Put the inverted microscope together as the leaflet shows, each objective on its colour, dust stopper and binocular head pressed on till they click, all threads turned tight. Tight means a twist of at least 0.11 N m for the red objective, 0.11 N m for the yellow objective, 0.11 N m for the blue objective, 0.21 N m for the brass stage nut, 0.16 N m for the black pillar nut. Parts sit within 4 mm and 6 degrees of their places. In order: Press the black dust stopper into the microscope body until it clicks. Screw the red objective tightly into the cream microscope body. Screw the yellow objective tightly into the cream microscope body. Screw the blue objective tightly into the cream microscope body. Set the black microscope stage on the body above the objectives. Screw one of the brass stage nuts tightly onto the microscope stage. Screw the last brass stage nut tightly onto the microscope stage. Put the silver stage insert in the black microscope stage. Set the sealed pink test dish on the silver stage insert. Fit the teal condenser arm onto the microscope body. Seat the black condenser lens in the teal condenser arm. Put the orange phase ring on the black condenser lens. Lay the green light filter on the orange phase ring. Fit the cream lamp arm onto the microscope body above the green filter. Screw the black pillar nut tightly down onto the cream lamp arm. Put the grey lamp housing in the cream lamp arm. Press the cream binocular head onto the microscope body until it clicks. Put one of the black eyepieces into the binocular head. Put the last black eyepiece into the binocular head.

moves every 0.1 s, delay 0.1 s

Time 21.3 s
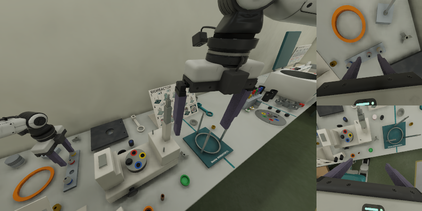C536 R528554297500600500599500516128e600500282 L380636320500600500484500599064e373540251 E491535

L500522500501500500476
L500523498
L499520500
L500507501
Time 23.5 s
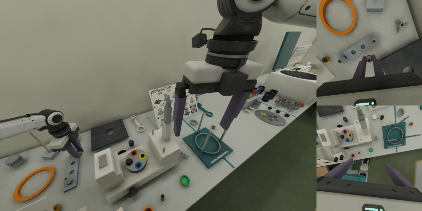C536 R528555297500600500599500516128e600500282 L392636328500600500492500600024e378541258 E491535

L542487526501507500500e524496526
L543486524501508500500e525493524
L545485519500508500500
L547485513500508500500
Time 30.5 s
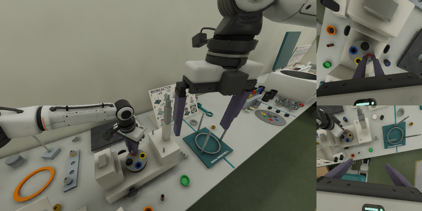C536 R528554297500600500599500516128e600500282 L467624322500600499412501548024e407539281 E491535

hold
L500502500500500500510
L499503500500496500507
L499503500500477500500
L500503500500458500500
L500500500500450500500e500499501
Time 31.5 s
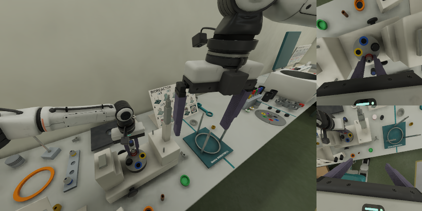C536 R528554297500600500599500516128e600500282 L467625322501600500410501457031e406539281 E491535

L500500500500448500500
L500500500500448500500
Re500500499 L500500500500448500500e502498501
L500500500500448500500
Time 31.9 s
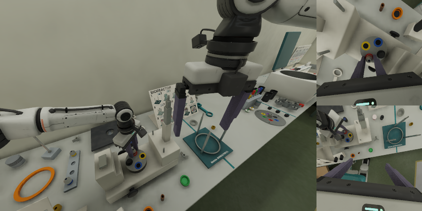C536 R528555297500600500599500516128e600500282 L467626322501600501468501405031e406539281 E491535

L500500500500448500500
L500500500499448500500e501498500
L500500500499448500500
L500500500500447500500e502498501
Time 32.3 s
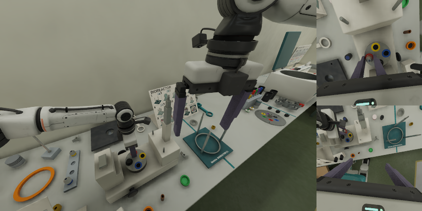C536 R528555297500600500599500516128e600500282 L467626322500600501546500411031e407538281 E491535

L500500500500447500500
L500500500500448500500e501496500
L500500500500448500500
L500500500500448500500
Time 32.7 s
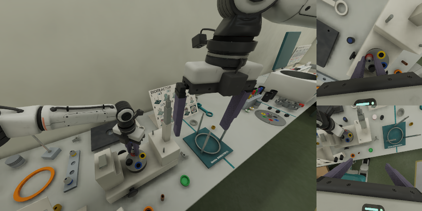C536 R528554297500600500599500516128e600500282 L467625322500600501598501482031e408536281 E491535

L500500500500448500500
L500500500500448500500e502498501
L500500500500448500500
L500500500500448500500
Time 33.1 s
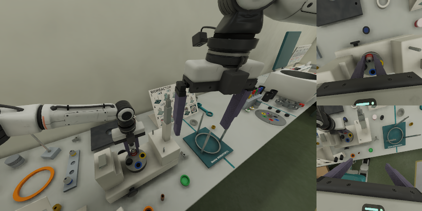C536 R528554297500600500599500516128e600500282 L467625322499600500587501549031e408537281 E491535

L500500500500447500500e499498499
L500500500500447500500
L501500499500452500486e500498500
L500500500500471500500
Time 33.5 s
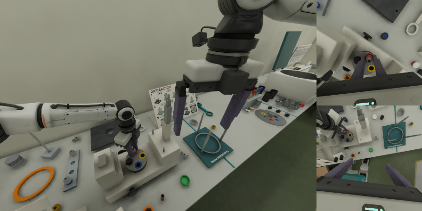C536 R528554297500600500599500516128e600500282 L467625322499600499524501597031e408536281 E491535

L500500500500494500500
L500501500500521500500
L500501500500542500500e499499499
L500501500500551500500
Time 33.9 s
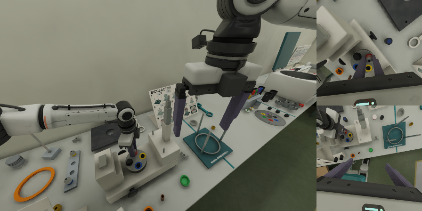C536 R528555297500600500599500516128e600500282 L467625322499600499521501598024e408536281 E491535

L500501500500553500504
L500501500500553500500e498501499
L499501500500552500500
L499501500500552500500
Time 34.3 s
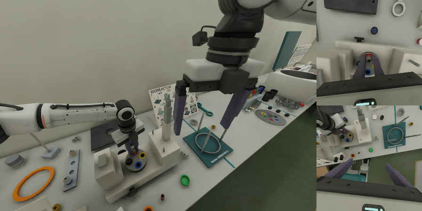C536 R528554297500600500599500516128e600500282 L467624322499600500580501561024e408536281 E491535

L499501500500553500500e498500499
L499501500500553500500
L499501500500552500500
L499501500500552500500e498501499
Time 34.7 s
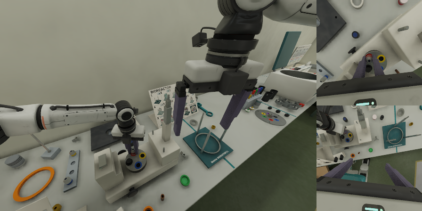C536 R528554297500600500599500516128e600500282 L467625322500600501599501484024e407537281 E491535

L499501500500552500500
L499501500500552500500
L499501500500552500500e500500500
L499501500500552500500
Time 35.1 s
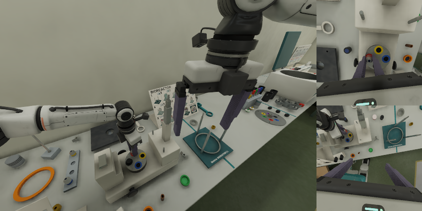C536 R528554297500600500599500516128e600500282 L467625322500600501557501418024e407538281 E491535

L499501500500552500500
L499501500500553500500e500502500
L499501500500553500500
L499501500500552500500
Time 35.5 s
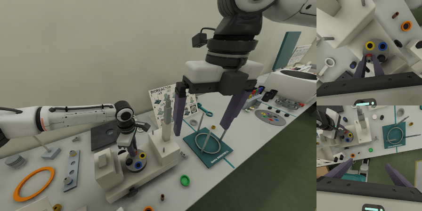C536 R528554297500600500599500516128e600500282 L467625322501600500480501402024e407538281 E491535

L499501500500552500500e501500501
L499501500500552500500
L499501500500552500500
L499501500500552500500e501501501
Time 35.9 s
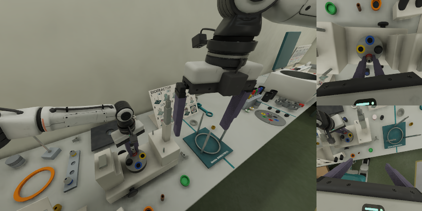C536 R528555297500600500599500516128e600500282 L467626322501600500411501455024e406540281 E491535

L499501500500552500500
L499501500500553500500
L499501500500549500500e501499501
L499501500500530500500
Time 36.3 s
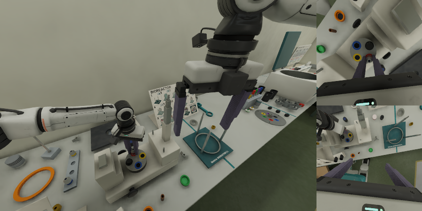C536 R528554297500600500599500516128e600500282 L467625322500600499405501533024e407539281 E491535

L500501500500510500500
hold
hold
L500501500500500500510
L500501500500496500507
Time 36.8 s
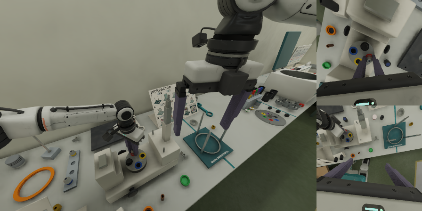C536 R528554297500600500599500516128e600500282 L467625322500600499413501549024e407539281 E491535

L500501500500477500500
L500501500500457500500
L500500500500448500500e499498500
L500499501500447500500
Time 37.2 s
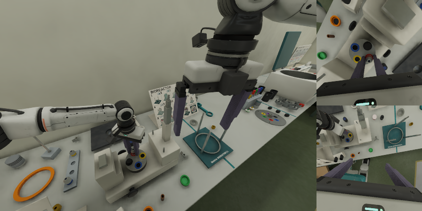C536 R528554297500600500599500516128e600500282 L467625322500600499401501517031e407540281 E491535

L500500501500448500500
L500500500500448500500e499499500
L501500500500448500500
L501500500500448500500e500497501
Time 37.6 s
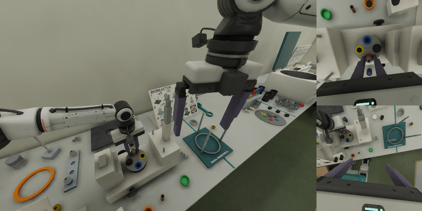C536 R528555297500600500599500516128e600500282 L467625322501600500420501440031e406539281 E491535

L500500500500448500500
L500500500500447501500
Re500500499 L500500500500447500500e502497501
L500500500500448500500
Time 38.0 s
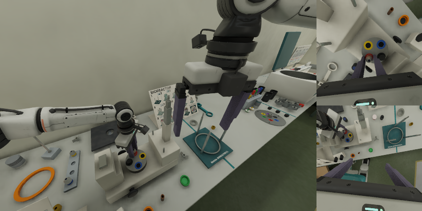C536 R528555297500600500599500516128e600500282 L467626322500600501498501400031e407539281 E491535

L500499500500448500500
L500500500500448500500e502499501
L500500500500448500500
L500500500500448500500e501497500
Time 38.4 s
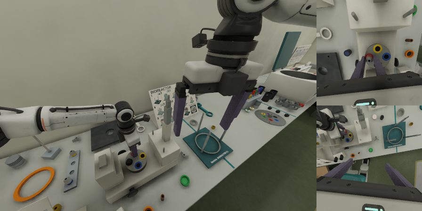C536 R528555297500600500599500516128e600500282 L467626322500600501563501422031e407538281 E491535

L500500500500448500500
L500500500500447500500
L500499500500447500500e502498501
L500500500500448499500
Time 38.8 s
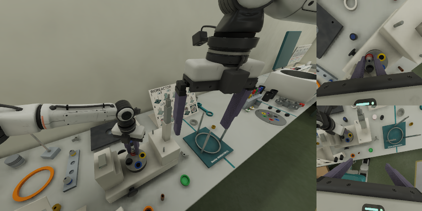C536 R528554297500600500599500516128e600499282 L467625322499600501600501502031e408536281 E491535

L500500500500448499500
L500501500500448500500e502498501
L500500500500448500500
L500500500500448500500
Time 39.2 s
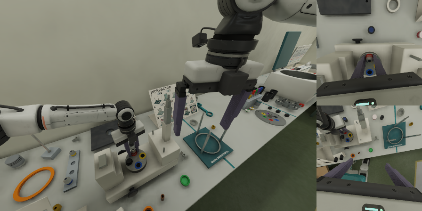C536 R528555297500600500599500516128e600500282 L467626322499600500568501573031e408537281 E491535

L500501500500448500500e501497500
L500500500500451500486
L500499499500470500500
L500499500500494500500
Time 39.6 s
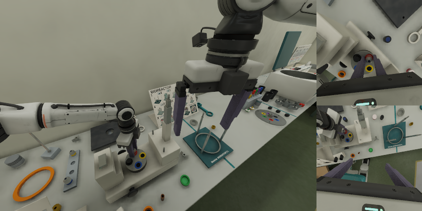C536 R528554297500600500599500516128e600499282 L467625322499600499506501600031e408535281 E491535

L500500500500521500500
L500500500500542500500
L500500500500551500500e500499500
L500500500500553500500
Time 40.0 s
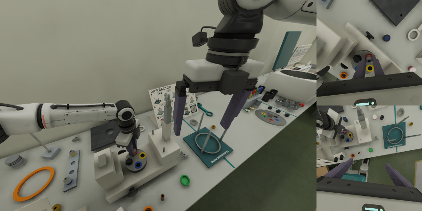C536 R528554297500600500599500516128e600499282 L467625322499600500531500595024e408536281 E491535

L500500500500553500504
L500500500500552500500
L500500500500552500500e500500500
L499500500500552500500
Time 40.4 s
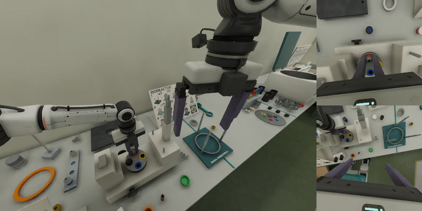C536 R528555297500600500599500516128e600500282 L467626322499600500590500543024e408538281 E491535

L499500499500552500500
L499500499500552500500e500499500
L499500500500552500500
L499500500500553500500
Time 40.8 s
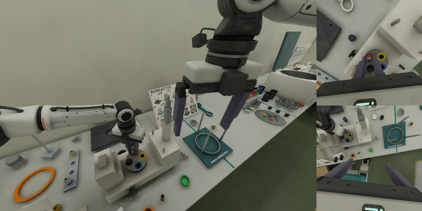C536 R528554297500600500599500516128e600500282 L467625322500600501594500465024e407537281 E491535

L499500500500553500500
L499500500500552500500e500499500
L499500500500552500500
L499500500500552500500
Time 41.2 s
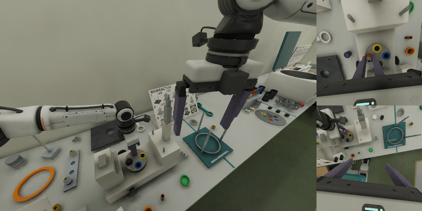C536 R528554297500600500599500516128e600500282 L467625322500600501540500408024e407538281 E491535

L499500500500552500500e500501500
L499500500500552500500
L499500500500552500500
L499500500500552500500e499500500
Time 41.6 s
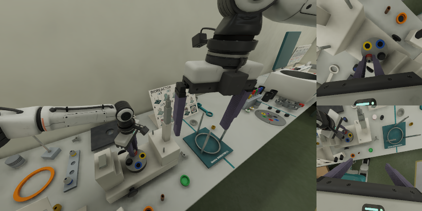C536 R528554297500600500599500516128e600500282 L467625322501600500462500408024e407539281 E491535

L499500500500553500500
L499500500500553500500
L499500501500552500500e499499500
L499500501500552500500
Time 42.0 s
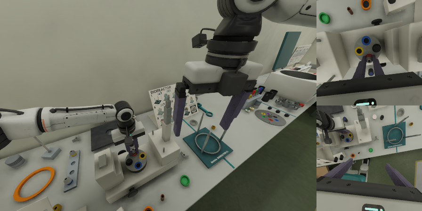C536 R528555297500600500599500516128e600500282 L467626322501600500404501474024e407539281 E491535

L499500501500552500500
L499500501500549500500e500499500
L500500500500530500500
L500500500500510500500
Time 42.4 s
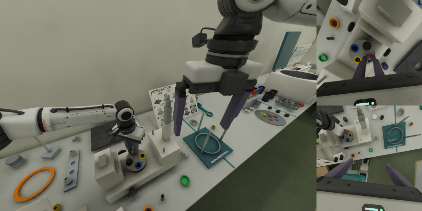C536 R528554297500600500599500516128e600500282 L467625322500600499409501540024e407540281 E491535

hold
hold
L500500500500500500510
L500500500500500500507
hold
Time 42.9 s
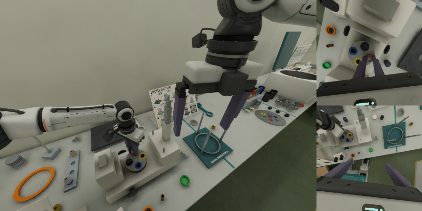C536 R528555297500600500599500516128e600500282 L467626322500600499413501549024e407539281 E491535

hold
L500500500500496500500
L500500500500477500500
L500500500500458500500
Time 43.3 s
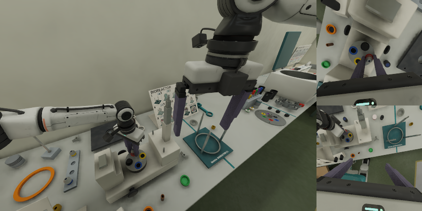C536 R528555297500600500599500516128e600500282 L467625322500600499409500542031e407539281 E491535

L500500500500450500500e499498500
L500500500500448500500
L500499500500448500500
L500500500500448500500e499498500
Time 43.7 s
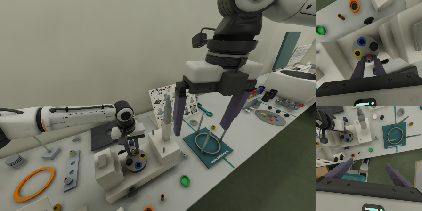C536 R528554297500600500599500516128e600500282 L467625322501600500406501467031e407539281 E491535

L500500500500447500500
L501500500500447500500e501498501
L500500500500448500500
Re500500499 L500500500500448500500e502497501
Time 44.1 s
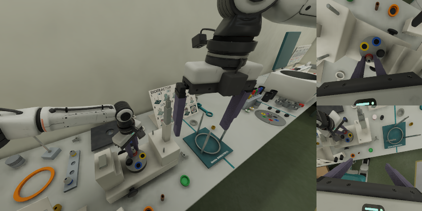C536 R528555297500600500599500516128e600500282 L467626322501600500459501409031e406539281 E491535

Re500504501 L500500500500448500500
L500499500500448500500
L500500500499448500500
L500501500499448500500e502500501
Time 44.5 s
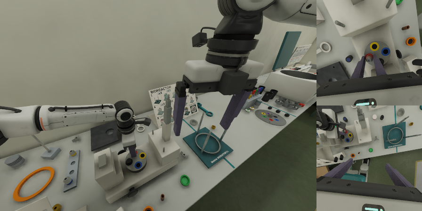C536 R528554297500600500599500516128e600500282 L467625322500600501537501407031e407538281 E491535

L500500500500448500500
L500500500500447500500e501496500
L500500500500447500500
L500499500500448500500
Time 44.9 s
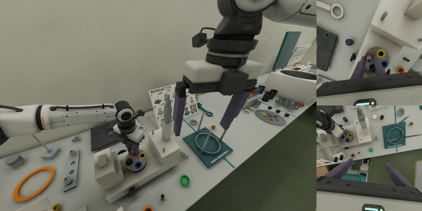C536 R528554297500600500599500516128e600500282 L467625322500600501593500463031e407537281 E491535

L500499500500448500500
L500501500500448500500e502498501
L500500500500448500500
L500500500500448500500
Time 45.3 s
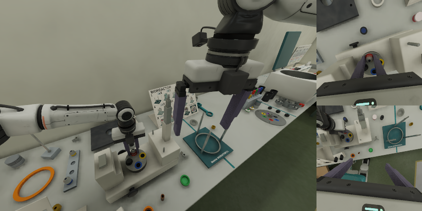C536 R528554297500600500599500516128e600500282 L467625322499600500591501540031e408537281 E491535

L500501500500448500500e501497500
L500500500500448500500
L500499500500447500500
L500500500500451500500
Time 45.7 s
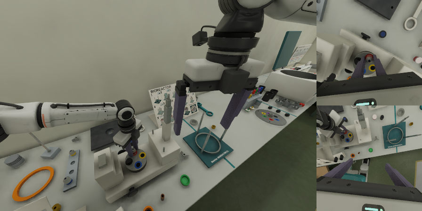C536 R528554297500600500599500516128e600500282 L467624322499600500534501594031e408535281 E491535

L500501500500470500500
L500500500
hold
L500500500500500500486
